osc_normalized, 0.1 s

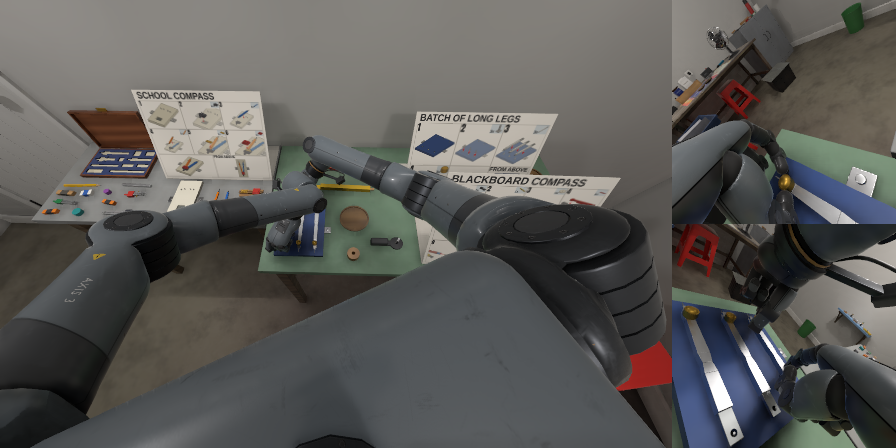R 565 -88 21, -2 14 -99, -14 98 14, 0, tips 35 77 94, 30 110 120, 6 40 65, -13 38 59. L 445 12 23, 0 0 -100, 55 -84 0, 9, tips 17 -28 107, 25 -63 109, 6 -45 63, -14 -43 57. Base. Head -24 61. Camera 109 -26 696, 44 -19 -88, -40 -92 0

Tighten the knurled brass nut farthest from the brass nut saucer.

[0.000, 0.000, 0.000, 0.000, 0.000, 0.000, 1.00, 0.000, 0.000, 0.000, 0.000, 0.000, 0.000, 0.000, 0.000, 0.000, 0.000, 0.000, 0.000, 0.002, -0.002, 0.006, 0.000, 0.000, 0.125, 0.81, 0.000, 0.000, 0.000, 0.000, 0.000, 0.000, 0.000, -0.002, 0.009, 0.000, 0.001, 0.006, 0.000, 0.000, 0.000, 0.000, 0.000]
